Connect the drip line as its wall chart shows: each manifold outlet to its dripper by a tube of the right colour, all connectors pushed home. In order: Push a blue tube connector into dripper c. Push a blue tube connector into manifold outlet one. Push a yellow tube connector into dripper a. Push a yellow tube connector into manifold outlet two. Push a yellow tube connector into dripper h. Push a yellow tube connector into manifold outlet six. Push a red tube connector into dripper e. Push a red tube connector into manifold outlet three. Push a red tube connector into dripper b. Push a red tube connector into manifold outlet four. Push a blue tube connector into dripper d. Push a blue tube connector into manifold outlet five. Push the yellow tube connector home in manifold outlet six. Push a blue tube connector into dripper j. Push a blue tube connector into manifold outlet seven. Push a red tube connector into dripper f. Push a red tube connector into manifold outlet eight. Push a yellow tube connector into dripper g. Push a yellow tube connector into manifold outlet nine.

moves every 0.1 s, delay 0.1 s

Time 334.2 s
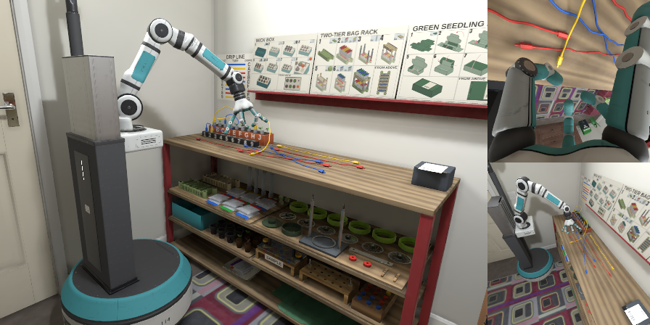C516 R507564637529594482514477404040t500472633i611464630m517523633r484522633l387464629e409456611

R504507492510525504500
R504508492510524504500
R503507492510524505500
R503507493509525505500
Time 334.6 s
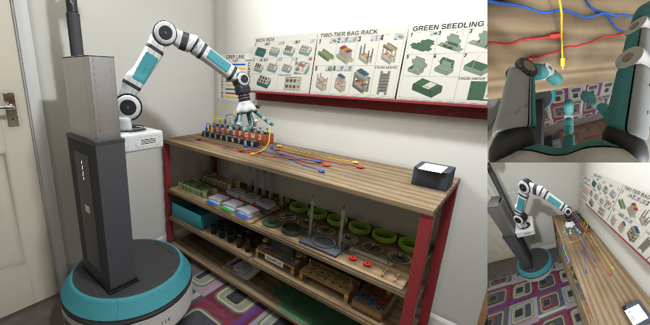C516 R509566634517598488478492403040t500472633i611464630m517523633r484522633l387464629e415459610

R502508495509525506500
R502509496509523506500
R502508496508521505500
R501506496506516504500
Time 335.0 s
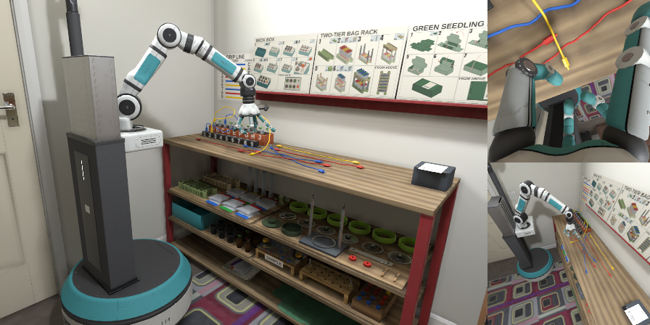C516 R509569633507600496448501415040t500472633i611464630m517523633r484522633l387464629e419461609

R501504498504510503500
R501502499502505502500
hold
hold
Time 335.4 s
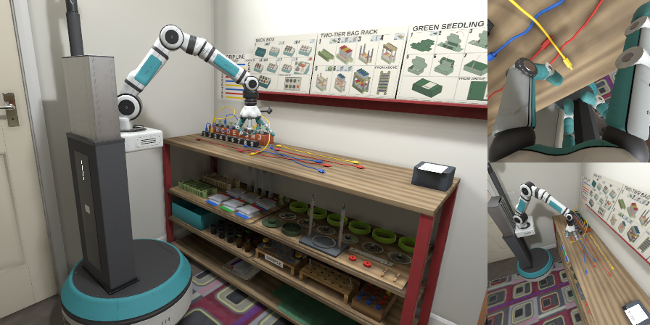C516 R509571633502600502433503425040t500472633i611464630m517523633r484522633l387464629e421462608

R501506500500497500500
R502512502500494500500
R504520505500489501500
R505526507499485501500
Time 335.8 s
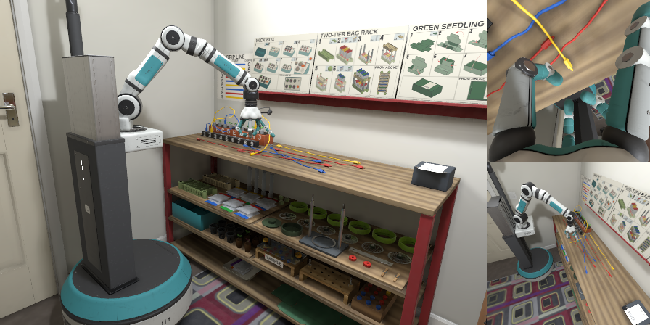C516 R510574634502600502438503421040t500472633i611464630m517523633r484522633l387464629e424464609

R506529508499484501500
R506528508499485500500
R504522506500488500500
R503515503500492500500
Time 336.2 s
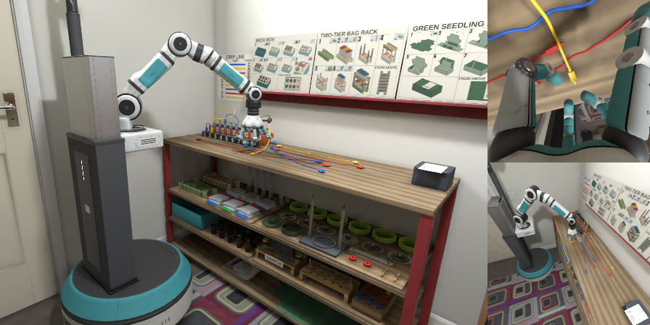C516 R512586637500600500458500409040t500472633i611464630m517523633r484522633l387464629e431470612

R502507500500496500500
hold
hold
R501503500502502498500
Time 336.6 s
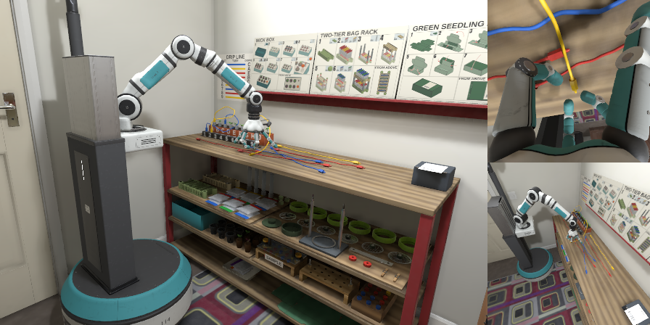C516 R513588638500600500463500407040t500472633i611464630m517523633r484522633l387464629e432471613

R503507501504503497500
R505512502506505495500
R505516503507505494500
R503517502505504496500
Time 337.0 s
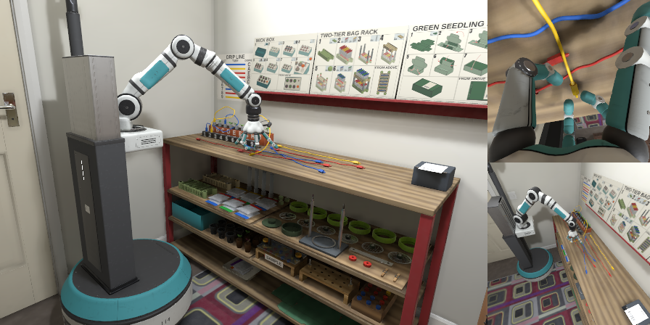C516 R514592639506600506458508410040t500472633i611464630m517523633r484522633l387464629e432471612

R502515501503503497500
R501511500
R500506499
R500504499
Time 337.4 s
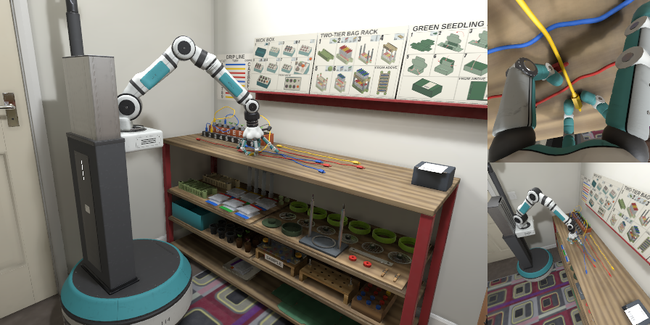C516 R515597640511599510456514411040t500473632i611464630m517523633r484522633l387464629e433472612

hold
hold
R500504498500500501500t500500501i501499499m499499500r501499500
Rt500504501m497496500r503496500
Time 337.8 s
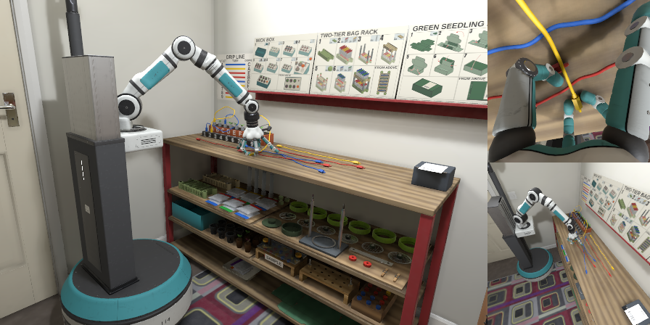C516 R515597640511599511456514412039t500473631i611464631m517523633r484522632l387464629e433473612

hold
Rt500503501i501500499m497496500r503496500
Rt500503501m499500500r503496500
Rt500503501m500501500r503496500
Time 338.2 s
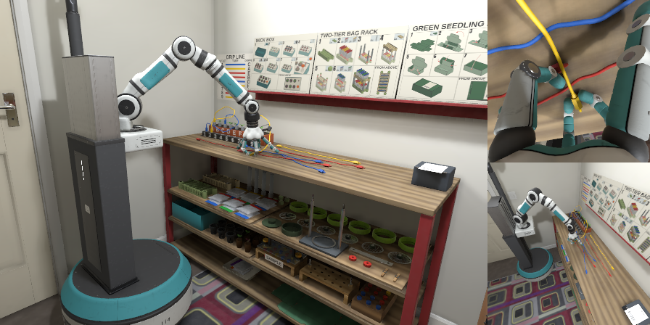C516 R515597640510599511456514412029t500478632i612464630m514519633r486518632l387464629e433473612

Rt500501501m499500500r501499500
Rt500501499i501500499m497497498r502499499l502500501
Rt500504496i498501502m494493495r504496496l506502505
Rt500507494i495502504m493491493r505494494l506502505
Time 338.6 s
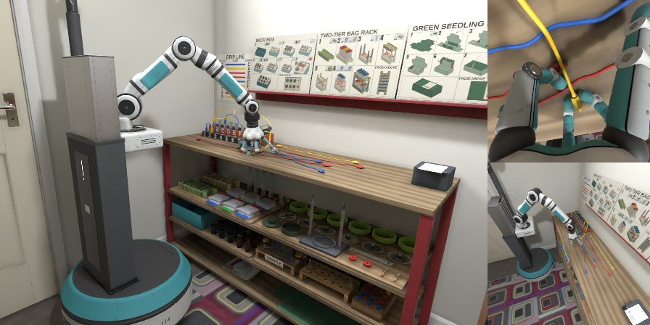C516 R515597640510599510455514412024t500481630i610464632m514517632r488515631l390464631e433473612

Rt500507496i493502505m493492495r506494495l506502505
Ri494502505l506502505
Rt500503500i494502504r506497498l506502505
R500501499i494502504m494497498r505498499l506502504
